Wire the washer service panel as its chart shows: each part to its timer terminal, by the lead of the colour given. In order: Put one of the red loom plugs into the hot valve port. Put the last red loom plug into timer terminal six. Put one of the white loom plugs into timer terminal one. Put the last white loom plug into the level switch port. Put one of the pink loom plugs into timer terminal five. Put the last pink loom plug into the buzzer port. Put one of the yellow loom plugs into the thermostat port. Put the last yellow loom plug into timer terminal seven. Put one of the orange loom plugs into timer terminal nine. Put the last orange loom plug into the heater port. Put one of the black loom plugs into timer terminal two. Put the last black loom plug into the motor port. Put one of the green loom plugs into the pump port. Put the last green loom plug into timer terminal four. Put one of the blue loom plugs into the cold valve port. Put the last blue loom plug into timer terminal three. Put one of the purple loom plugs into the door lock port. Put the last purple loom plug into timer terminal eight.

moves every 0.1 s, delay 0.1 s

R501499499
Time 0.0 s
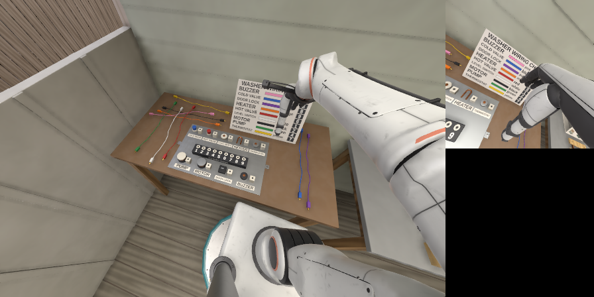C557 R564614364500600500537500593136t521485675i530648677m506649678r482650673l460647646e547530229 E522556

B500502500
B499508500
R499500500 B498516500
R498500500 B497523500
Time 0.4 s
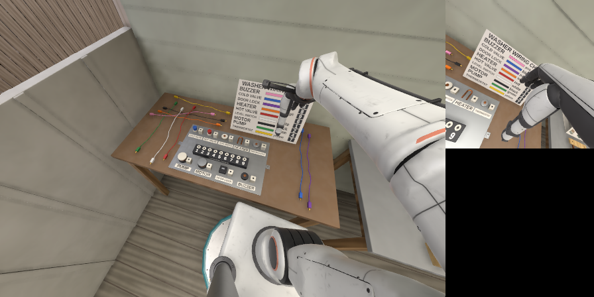C557 R564614364500600500537500593136t521485675i530648677m506649678r482650673l460647646e547530229 E522556

B496531501
B495537501
B494544501
B493549501
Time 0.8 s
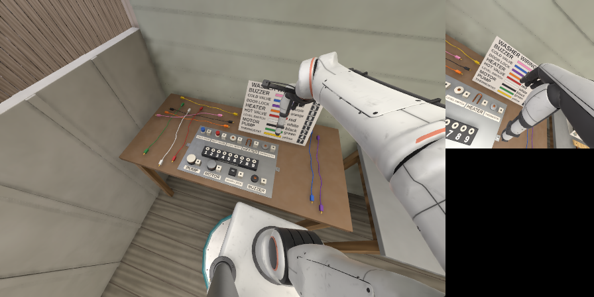C557 R564614364500600500537500593136t521485675i530648677m506649678r482650673l460647646e549530229 E522556

B493555501
B493559500
B492563501
B491566501
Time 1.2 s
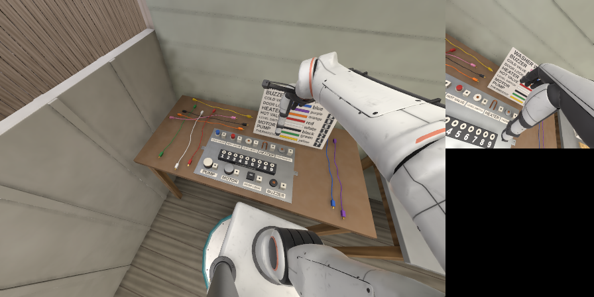C557 R564614364500600500537500593136t521485675i530648677m506649678r482650673l460647646e550530228 E522556

B491569501
B491569501
B491569501
B491570501
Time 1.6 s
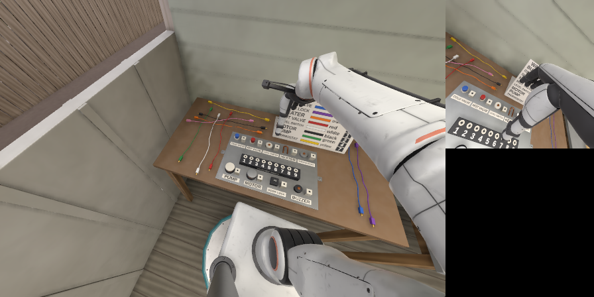C557 R564614364500600500537500593136t521485675i530648677m506649678r482650673l460647646e551530228 E522556

B491568501
B491566501
B492563501
B493559501
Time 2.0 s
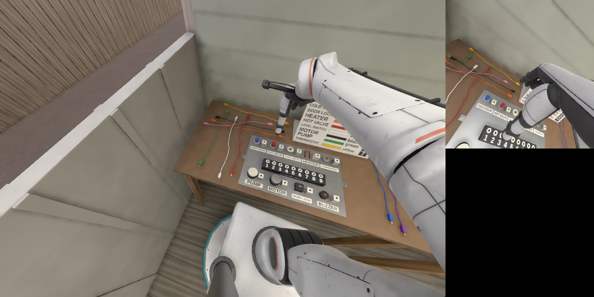C557 R564614364500600500537500593136t521485675i530648677m506649678r482650673l460647646e551530228 E522556

B493554501
B493549501
B494543501
B495537500
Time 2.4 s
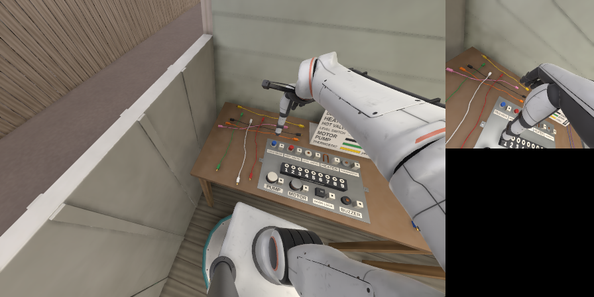C557 R564614363500600500537500593136t521485675i530648677m506649678r482650673l460647646e548530229 E522556

B496530500
B497523500
B498515501
B499508500
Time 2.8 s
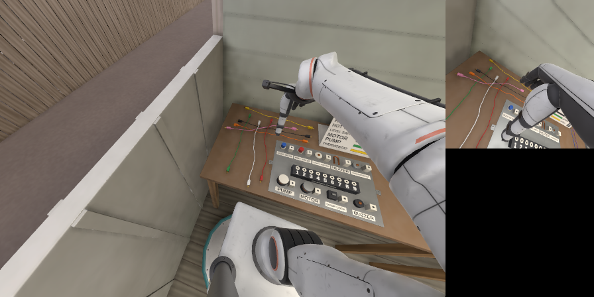C557 R564614363500600500537500593136t521485675i530648677m506649678r482650673l460647646e548530229 E522556

hold
hold
hold
hold
